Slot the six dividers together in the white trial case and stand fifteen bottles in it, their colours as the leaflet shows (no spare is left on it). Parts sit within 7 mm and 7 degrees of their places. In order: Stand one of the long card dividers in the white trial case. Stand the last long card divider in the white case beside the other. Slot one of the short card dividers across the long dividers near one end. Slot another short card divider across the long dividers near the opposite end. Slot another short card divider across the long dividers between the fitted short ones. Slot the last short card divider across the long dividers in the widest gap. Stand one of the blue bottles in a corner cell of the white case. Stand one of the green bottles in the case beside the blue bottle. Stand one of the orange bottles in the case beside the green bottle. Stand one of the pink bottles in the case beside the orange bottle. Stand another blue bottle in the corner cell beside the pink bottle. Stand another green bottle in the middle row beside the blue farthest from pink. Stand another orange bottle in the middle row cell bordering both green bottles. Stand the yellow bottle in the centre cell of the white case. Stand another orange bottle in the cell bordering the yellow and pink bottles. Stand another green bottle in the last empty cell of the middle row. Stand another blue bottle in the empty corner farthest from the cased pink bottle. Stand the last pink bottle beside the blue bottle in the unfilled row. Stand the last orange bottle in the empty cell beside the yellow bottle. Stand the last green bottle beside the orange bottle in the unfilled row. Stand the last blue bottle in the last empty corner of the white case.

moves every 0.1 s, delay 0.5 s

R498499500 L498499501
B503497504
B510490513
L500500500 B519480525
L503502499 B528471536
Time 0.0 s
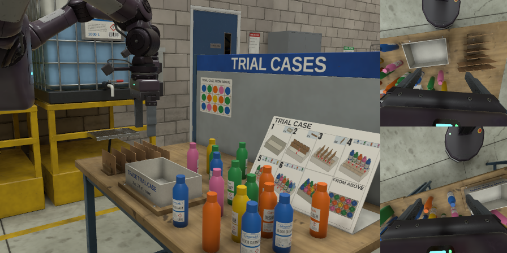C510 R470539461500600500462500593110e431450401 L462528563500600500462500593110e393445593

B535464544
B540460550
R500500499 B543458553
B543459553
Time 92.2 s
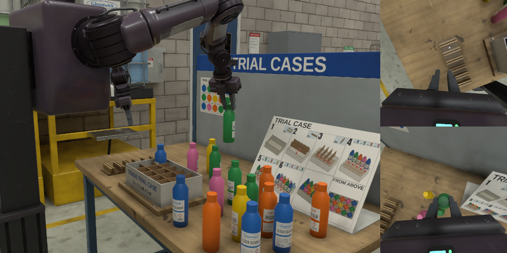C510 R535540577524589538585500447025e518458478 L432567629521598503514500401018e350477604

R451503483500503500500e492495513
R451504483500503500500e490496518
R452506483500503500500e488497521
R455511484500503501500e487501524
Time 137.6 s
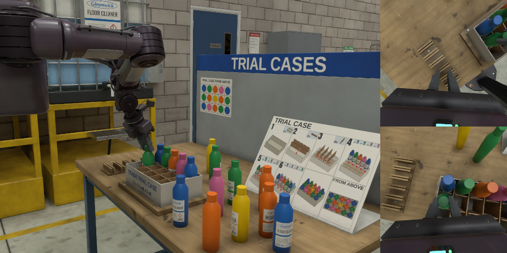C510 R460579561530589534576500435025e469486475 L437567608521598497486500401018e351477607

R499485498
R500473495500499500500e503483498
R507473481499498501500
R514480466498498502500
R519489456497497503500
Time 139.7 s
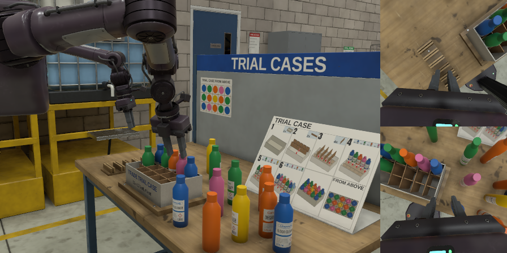C510 R491566496517595527585500447038e479474408 L437567608521598497486500401018e351477607

R521499452497498502500
R519504455497497501500
R517510461497497501500e494502493
R510514477498498501500
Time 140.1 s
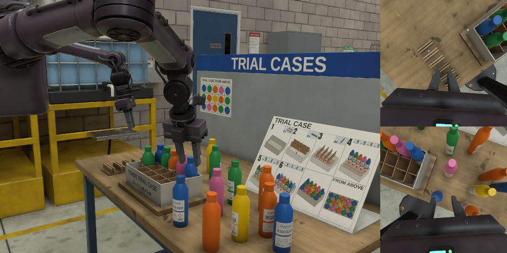C510 R501565475514596524587500451038e471475391 L437567608521598497486500401018e351477607

R503514493499499500500
R499509499
hold
hold
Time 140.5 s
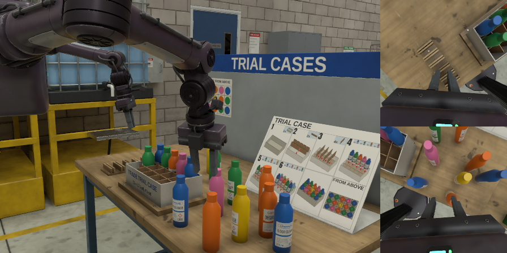C510 R510566454510597521589500455038e463477381 L437566608521598497486500401018e351477607

hold
hold
hold
R499500501
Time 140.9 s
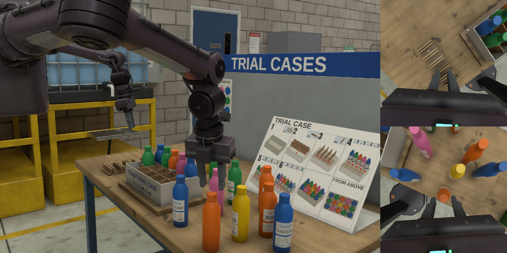C510 R513572448509598519590500457038e463478380 L437567608521598497486500401018e352477607

R499500501
hold
hold
R499509499
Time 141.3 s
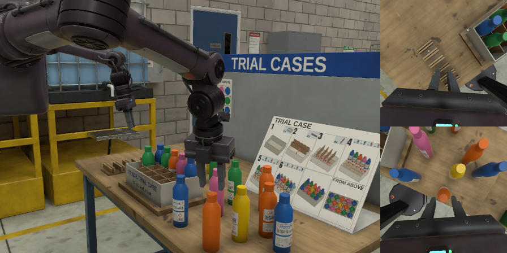C510 R513572448509598519590500457038e463478380 L437566608521598497486500401018e351477607

R499518499
R499520499
R499515500
R498508500
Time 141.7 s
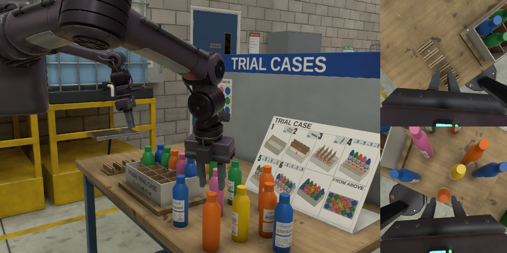C510 R513572449509598519590500457038e463478381 L437567608521598497486500401018e351477607

hold
R499499499
R499499499500500500483
hold
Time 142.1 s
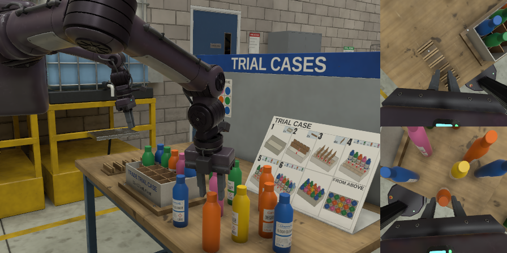C510 R513579449509598519590500457038e464479382 L437567608521598497486500401018e351477607

hold
hold
hold
hold
hold
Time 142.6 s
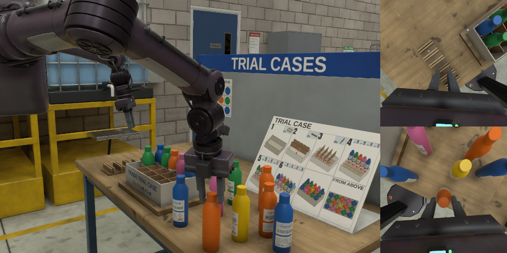C510 R513580449509598519590500457038e465480382 L437566608521598497486500401018e351477607

hold
R499497500500500500495
R499485502
R500472507
R500466521
R500467535
R500469543
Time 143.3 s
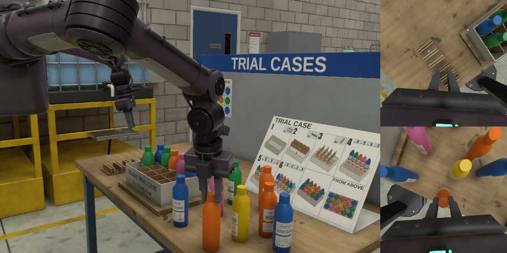C510 R513580449509598519590500457025e465480382 L437567608521598497486500401018e351477607

R498472545
R495473545
R491474544e515485534
R488476544e513484535
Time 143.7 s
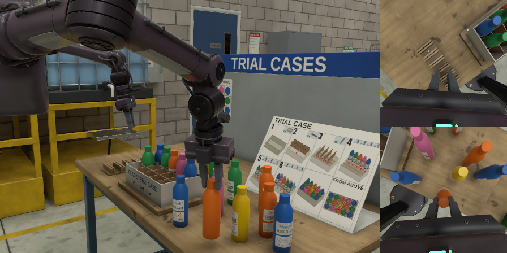C510 R513571453509598519590500457025e465478383 L437566608521598497486500401018e351477607

R485478544
R483479544
R480481544
R477483544
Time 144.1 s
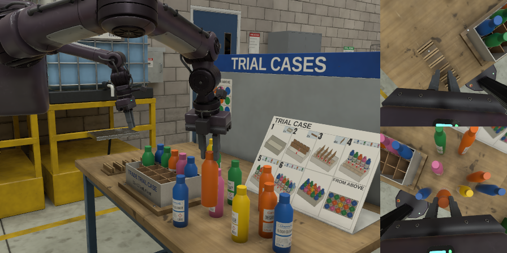C510 R512558473509598518590500457025e473472396 L437567608520598497486500401018e351477607

R475484542
R472486541
R471488540e499490540
R470489540
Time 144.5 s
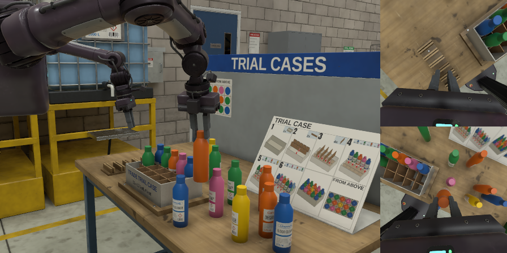C510 R506549493509598518590500457025e478466411 L437566608521598497486500401018e351477607

R469488540
R469489539e489486542
R469490539e485484542
R470492538
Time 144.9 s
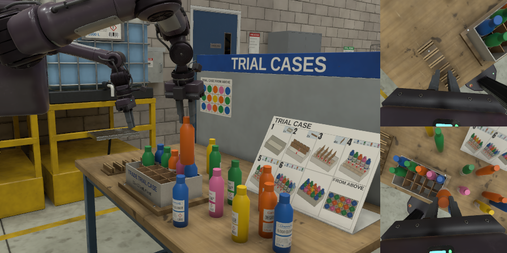C510 R495542513509598518590500457025e480462427 L437567608521598497486500401018e351477607

R470498537
R476514530
R483528521
R492528509
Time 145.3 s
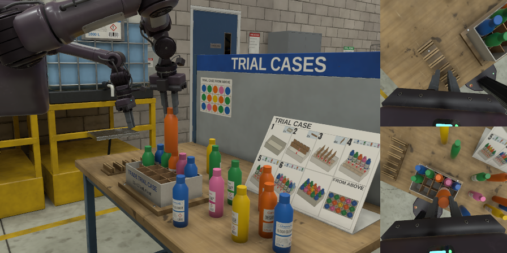C510 R482538531509598518590500457025e477457445 L437567608521598497486500401018e351477607

R498520500
R499509497
R499501497
hold
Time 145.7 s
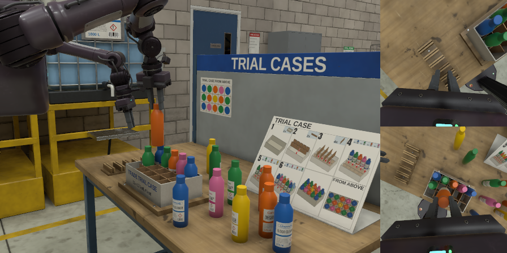C510 R469539548509598518590500457025e471457462 L437567608521598497486500401018e351477607

hold
hold
hold
R500499497
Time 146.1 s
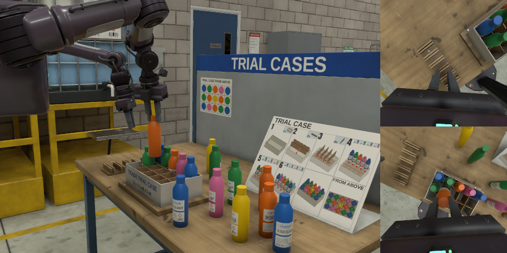C510 R467549551509598519590500457025e471462466 L437567608521598497486500401018e351477607

R500498496
hold
hold
hold
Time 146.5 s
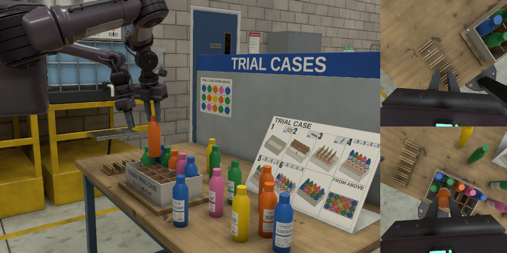C510 R467548551509598519590500457025e471462466 L437567608521598497486500401018e351477607

R499509499
R500518498
R500519498
R500515499
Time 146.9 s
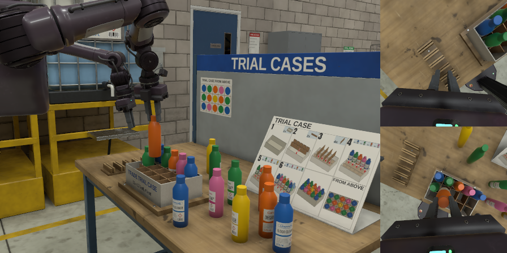C510 R467548550509598519590500457025e471462466 L437567608521598497486500401018e351477607

R499513498
R499510498
R499508498
R499507498
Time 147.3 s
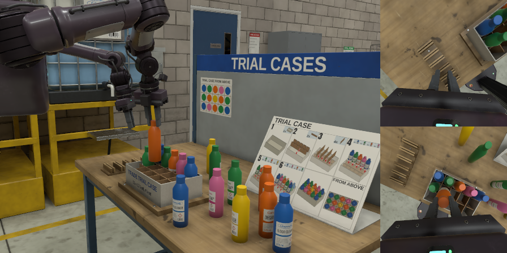C510 R467554550509598519590500457025e471464466 L437567608521598497486500401018e351477607

R499503498
hold
hold
hold
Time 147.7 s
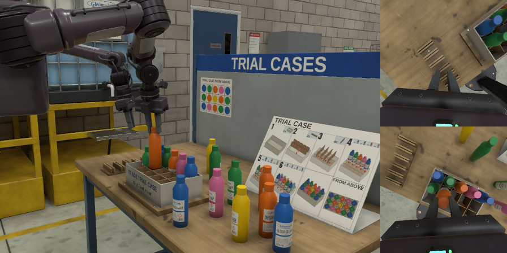C510 R467560550509598519590500457025e472467467 L437567608521598497486500401018e351477607

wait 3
R499512498
R499527498
R499535499
R500533499
R499524498
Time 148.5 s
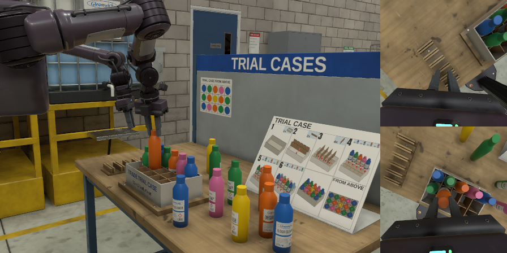C510 R467561550509598519590500457025e472469468 L437567608521598497486500401018e351477607

R499514498500500499513e497506506
hold
hold
hold
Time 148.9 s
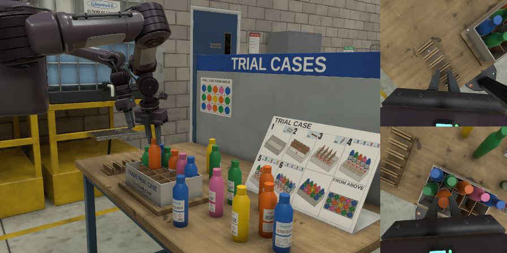C510 R467572550509598519590500457025e472475469 L437567608521598497486500401018e351477607

R500500498
hold
R500497499
R499485499
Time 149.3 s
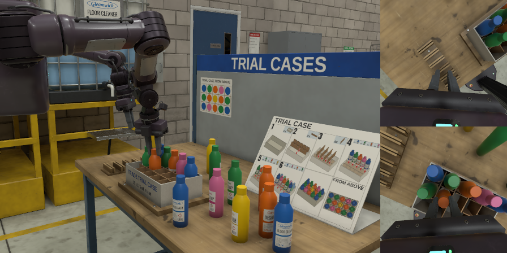C510 R467579550509598518590499457025e472478471 L437567608521598497486500401018e351477607

R501473496501501500500
R510473483501504500500
R520480469500506500500
R527489461500507501500
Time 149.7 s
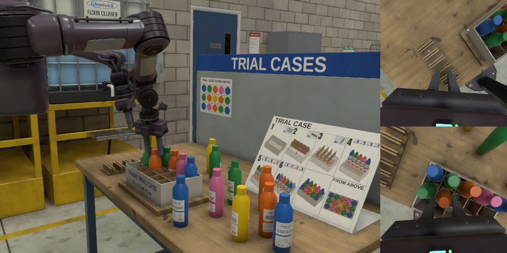C510 R467580550509598518590499457038e472478471 L437567608521598497486500401018e351477607

R530495457500507501500
R530498456500506500500
R529498457499506500500e507494466
R529498458499506500500
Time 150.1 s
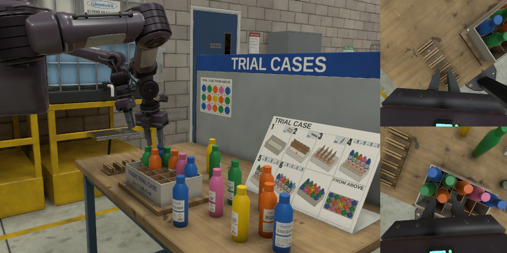C510 R469571548510598519589499454038e474473467 L437567608521598497486500401018e351477607

R529497458500506500500
R529497457500506500500
R530498456500507500500
R530499456500507500500
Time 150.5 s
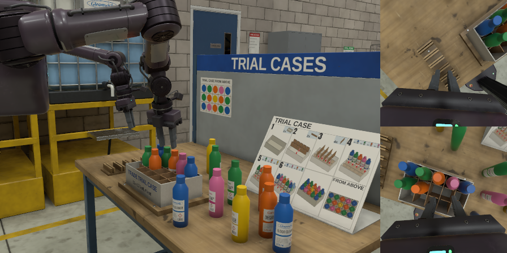C510 R482568530511598518584500446038e480471449 L437567608521598497486500401018e351477607

R530498457500506500500
R529497458500506500500e495498472
R529498458500506500500
R530498457500506499500
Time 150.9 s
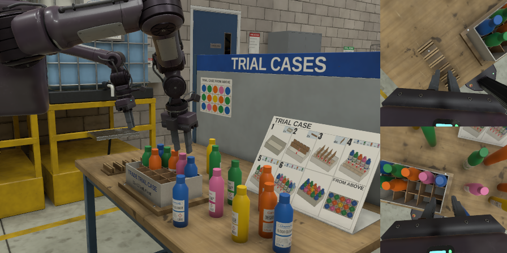C510 R496567512513598516578500438038e482469432 L437567608521598497486500401018e351477607

R529498456499507500500
R529498457499507500500
R530499458500506500500
R527503461500506500500
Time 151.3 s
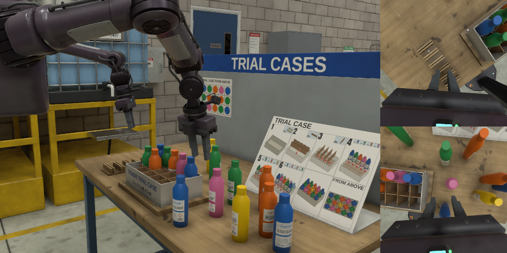C510 R509566493514598515572500430038e480469416 L437567608521598497486500401018e351477607

R523508466500506499500
R514513480500505499500e501511498
R504515493e503510503
R499509499500501500500e503507504
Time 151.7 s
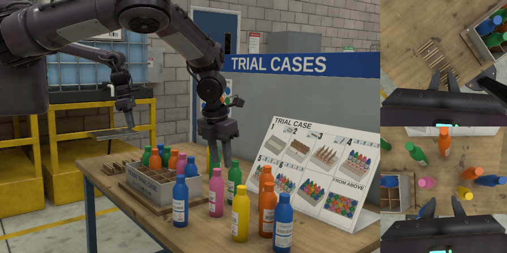C510 R523566474516598513564500423038e477470405 L437567608521598497486500401018e351477607

Re502501504
hold
hold
hold
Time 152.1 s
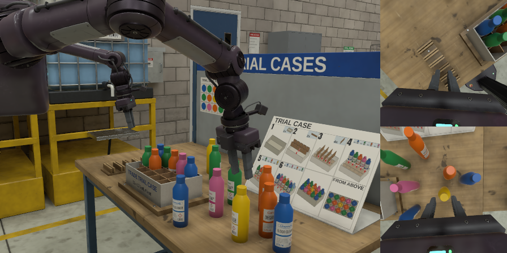C510 R533569460517598512558500418038e475473400 L437566608521598497486500401018e351477607

hold
R499500500
R499500501
hold
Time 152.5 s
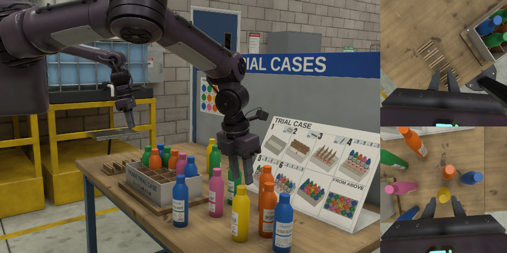C510 R533572460517598512557500418038e476474400 L437567608521598497486500401018e351477607

hold
hold
R498509498
R498518498
R498520498
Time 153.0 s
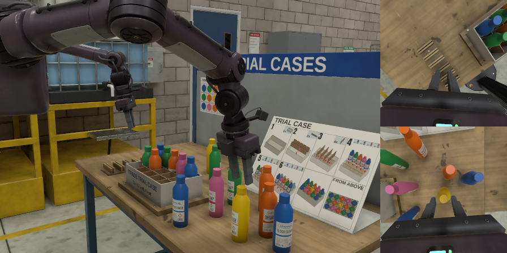C510 R533572460517598512557500418038e476475400 L437567608521598497486500401018e351477607

R500515499
R499508499
hold
hold
R499499499500500500483
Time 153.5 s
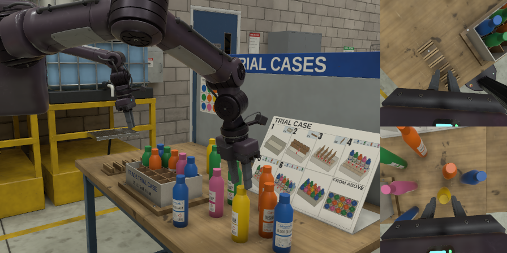C510 R533576460517598512557500418038e476476401 L437567608521598497486500401018e351477607

hold
hold
hold
hold
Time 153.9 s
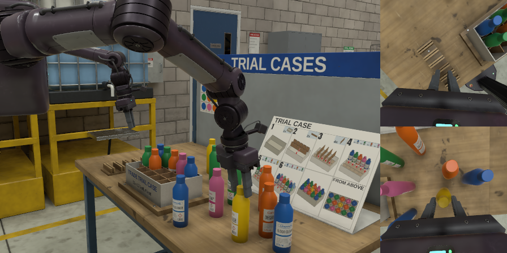C510 R533580460517598512557500418038e477478401 L437567608521598497486500401018e351477607

hold
R499497499500500500495
R499485499
R499469500
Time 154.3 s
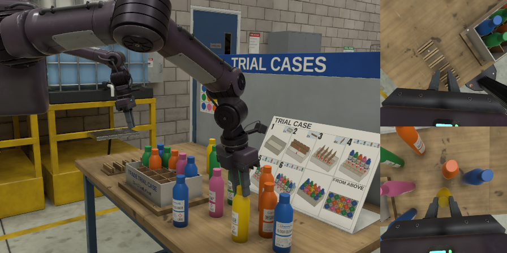C510 R533580460517598512557500418025e477478402 L437567608521598497486500401018e351477607

R497455502
R495448505
R491448512
R485452519
R479459528e501481512
R475468534
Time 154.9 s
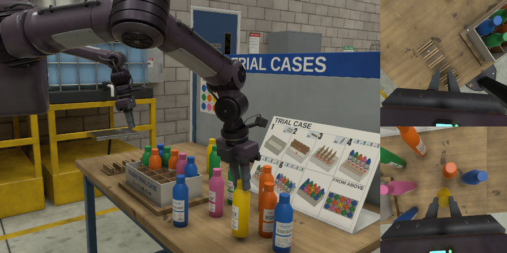C510 R533574460517598512557500418025e476476400 L437567608520598497486500401018e351477607

R471476539
R469482541e506487526
R468486541e504481531
R468489541e504483534
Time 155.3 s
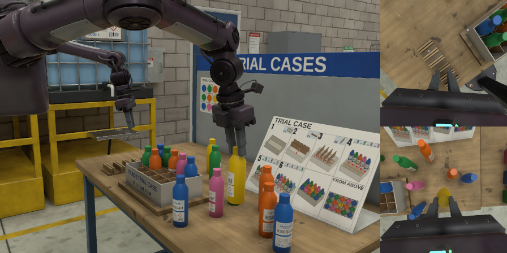C510 R528550467517598512557500418025e474466400 L437566608521598497486500401018e351477607

R468491542e504487535
R468494542
R468497542
R468499542e498489543
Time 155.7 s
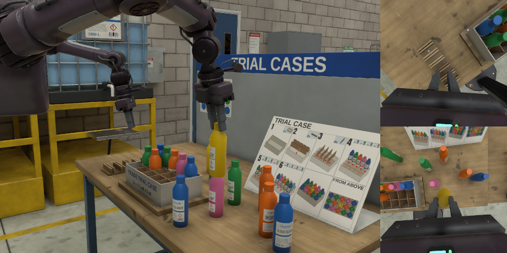C510 R517541482517598512557500418025e475461407 L437567608521598497486500401018e351477607

R468500542e494487545
R468502541
R468505541
R469507540
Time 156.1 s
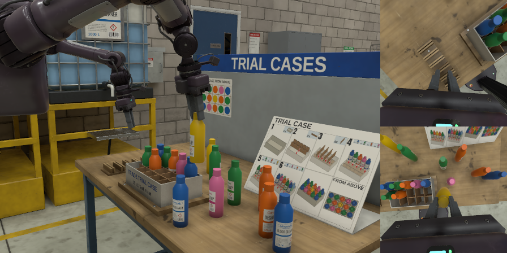C510 R503537501517598511557500418025e477455422 L437567608521598497486500401018e351477607

R472511538
R475515533
R484517519
R493516505
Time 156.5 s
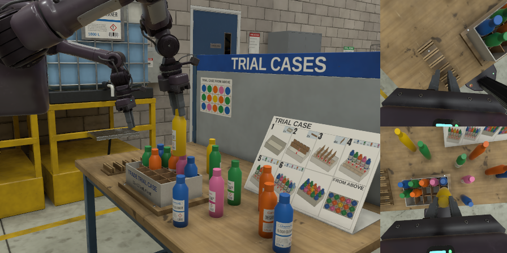C510 R489538521517598511557500418025e475451440 L437567608521598497486500401018e351477607

R499509498
hold
R500499498
hold
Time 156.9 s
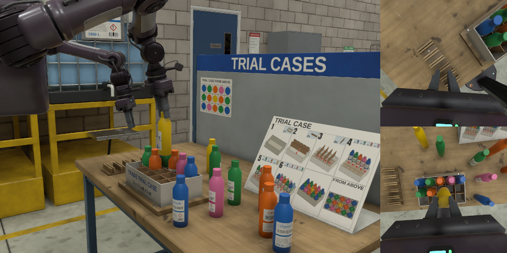C510 R476544538517598511557500418025e472455459 L437567608521598497486500401018e351477607

R499500499
R499508498500500499500
R499517497e500507506
R500519497
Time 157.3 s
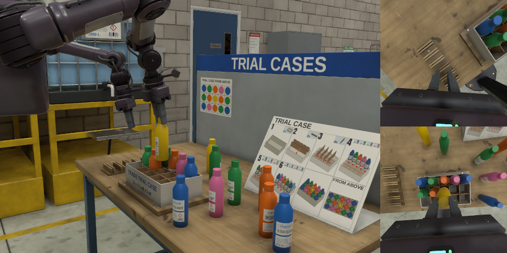C510 R475548540517598512557500418025e472458461 L437567608521598497486500401018e351477607

R500515498
R499512499
R499509498
R499508498
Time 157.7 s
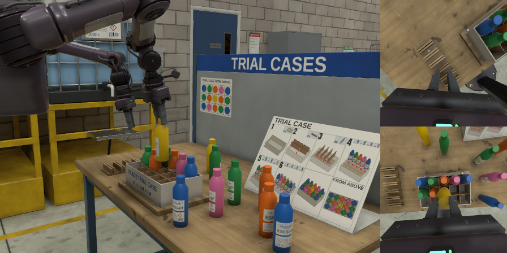C510 R475550540517598512557500418025e472459462 L437567608521598497486500401018e351477607

R499507498
R499504498
hold
hold
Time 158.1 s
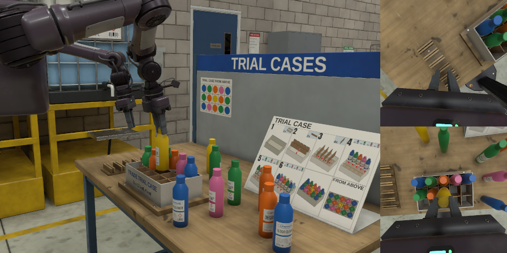C510 R475558540517598512557500418025e472462463 L437567608521598497486500401018e351477607

hold
hold
hold
hold
